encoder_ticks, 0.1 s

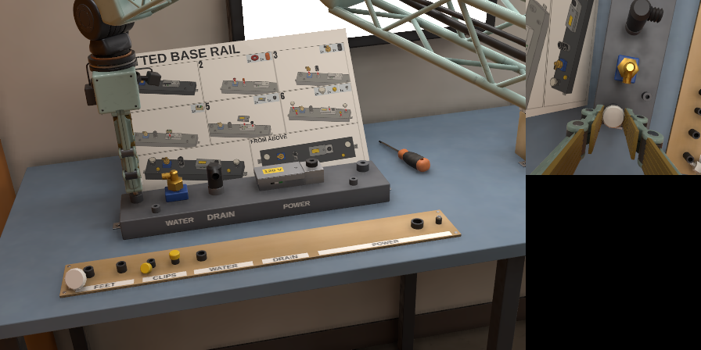R joints 50 67 45 0 68 -53, 711 -824 103, 0 0 -100, -4 100 0, 36. Torso joints 152. Base. Camera 604 395 677, -12 -89 -45, -98 17 -6
2622,2808,2561,2051,2823,1446,36,152,0,0,2048

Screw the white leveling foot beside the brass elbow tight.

2622,2807,2564,2050,2820,1678,30,152,0,0,2048
